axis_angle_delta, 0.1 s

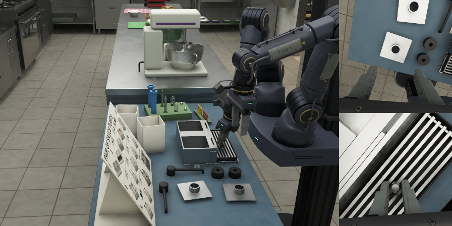R 312 10 40, 19 -19 -96, -71 -71 0, 19. L 341 353 270, 0 0 -100, 18 -98 0, 58. Base. Camera 668 1473 820, -8 -91 -40, -100 8 1

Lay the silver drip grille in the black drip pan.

right position: 0.0 -0.1 0.1; rotation: 0.49 -0.78 0.38 0.1; gripper: 2.6
left position: 0.0 0.0 0.0
base: 0.0 0.0 0.0
